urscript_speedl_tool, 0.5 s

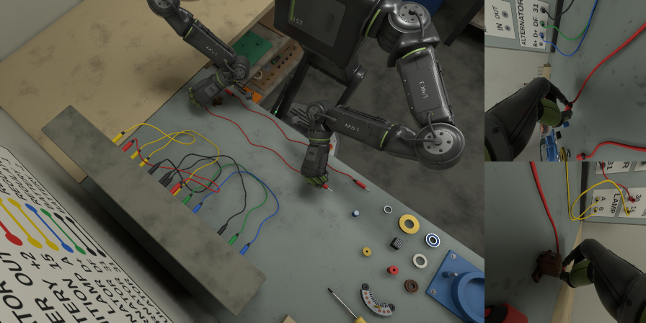R -217 910 621, -63 66 40, -56 -3 -83, 0, tips 14 38 124, 15 61 127, 6 44 68, -10 40 60, -21 39 54. L 205 875 276, 48 77 -41, 64 1 77, 1, tips 14 -36 124, 16 -59 125, 6 -44 65, -10 -42 58, -22 -41 52. Base. Camera 922, -4 93 37, 100 5 0

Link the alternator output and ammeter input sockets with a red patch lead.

speedl(in_tool([-0.043, -0.003, -0.044, 0.00, 0.00, 0.00]), a=5) # right
rq_move(255) # right
set_thumb([-0.001, 0.004, -0.002]) # right
set_index([0.000, -0.005, -0.002]) # right
set_middle([0.000, 0.001, -0.007]) # right
set_ring([0.000, 0.002, -0.002]) # right
set_little([-0.002, 0.003, -0.005]) # right
speedl(in_tool([0.001, -0.001, 0.000, 0.00, 0.00, 0.00]), a=5) # left
rq_move(255) # left
set_thumb([0.000, 0.000, 0.000]) # left
set_index([0.000, 0.000, 0.000]) # left
set_middle([0.000, 0.000, 0.000]) # left
set_ring([0.000, 0.000, 0.000]) # left
set_little([0.000, 0.000, 0.000]) # left
set_base([0.000, 0.000, 0.000])
